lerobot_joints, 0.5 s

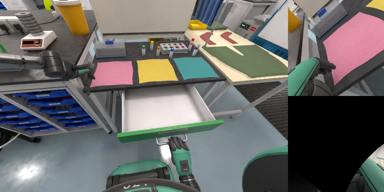R joints -16 57 -66 120 -97 -80 120, 249 -174 712, 76 -1 -65, 65 0 76, 11, tips 15 38 123, 17 63 125, 4 64 125, -12 67 121, -28 64 109. L joints -41 135 32 112 63 -39 79, 556 215 873, 0 0 -100, -100 0 0, 96, tips 15 12 123, 21 -106 124, 4 -106 125, -13 -107 122, -28 -104 102. Torso joints 208. Base. Head -8 42. Camera 154 -11 1249, 61 -10 -78, -14 -99 2
{"right_j1.pos": -15.6, "right_j2.pos": 56.8, "right_j3.pos": -66.3, "right_j4.pos": 119.6, "right_j5.pos": -97.2, "right_j6.pos": -80.2, "right_j7.pos": 120.0, "right_grip.pos": 11, "right_thumb_x.pos": 15.0, "right_thumb_y.pos": 38.2, "right_thumb_z.pos": 123.3, "right_index_x.pos": 16.9, "right_index_y.pos": 63.2, "right_index_z.pos": 125.0, "right_middle_x.pos": 4.5, "right_middle_y.pos": 64.4, "right_middle_z.pos": 124.6, "right_ring_x.pos": -12.3, "right_ring_y.pos": 67.4, "right_ring_z.pos": 121.3, "right_little_x.pos": -27.5, "right_little_y.pos": 63.9, "right_little_z.pos": 109.0, "left_j1.pos": -40.7, "left_j2.pos": 135.2, "left_j3.pos": 32.1, "left_j4.pos": 111.9, "left_j5.pos": 63.3, "left_j6.pos": -38.6, "left_j7.pos": 79.2, "left_grip.pos": 100, "left_thumb_x.pos": 15.0, "left_thumb_y.pos": 12.0, "left_thumb_z.pos": 123.1, "left_index_x.pos": 21.1, "left_index_y.pos": -105.7, "left_index_z.pos": 124.2, "left_middle_x.pos": 4.0, "left_middle_y.pos": -106.2, "left_middle_z.pos": 125.3, "left_ring_x.pos": -12.6, "left_ring_y.pos": -106.9, "left_ring_z.pos": 121.5, "left_little_x.pos": -28.1, "left_little_y.pos": -104.4, "left_little_z.pos": 102.2, "t1.pos": 207.6, "forward.pos": 0.0, "left.pos": 0.0, "turn_left.pos": 0.0, "pan.pos": -7.9, "tilt.pos": 42.0}

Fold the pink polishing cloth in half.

{"right_j1.pos": -15.7, "right_j2.pos": 56.8, "right_j3.pos": -66.4, "right_j4.pos": 119.6, "right_j5.pos": -97.2, "right_j6.pos": -80.3, "right_j7.pos": 120.0, "right_grip.pos": 50, "right_thumb_x.pos": 15.0, "right_thumb_y.pos": 14.8, "right_thumb_z.pos": 124.4, "right_index_x.pos": 20.2, "right_index_y.pos": 78.5, "right_index_z.pos": 125.2, "right_middle_x.pos": 4.5, "right_middle_y.pos": 78.0, "right_middle_z.pos": 125.8, "right_ring_x.pos": -12.3, "right_ring_y.pos": 79.6, "right_ring_z.pos": 120.9, "right_little_x.pos": -27.5, "right_little_y.pos": 80.4, "right_little_z.pos": 109.0, "left_j1.pos": -40.7, "left_j2.pos": 135.2, "left_j3.pos": 32.1, "left_j4.pos": 111.9, "left_j5.pos": 63.3, "left_j6.pos": -38.6, "left_j7.pos": 79.1, "left_grip.pos": 100, "left_thumb_x.pos": 15.0, "left_thumb_y.pos": 12.0, "left_thumb_z.pos": 123.1, "left_index_x.pos": 21.1, "left_index_y.pos": -105.7, "left_index_z.pos": 124.2, "left_middle_x.pos": 4.0, "left_middle_y.pos": -106.2, "left_middle_z.pos": 125.3, "left_ring_x.pos": -12.6, "left_ring_y.pos": -106.9, "left_ring_z.pos": 121.5, "left_little_x.pos": -28.1, "left_little_y.pos": -104.4, "left_little_z.pos": 102.2, "t1.pos": 207.6, "forward.pos": 0.0, "left.pos": 0.0, "turn_left.pos": 0.0, "pan.pos": -7.9, "tilt.pos": 42.0}
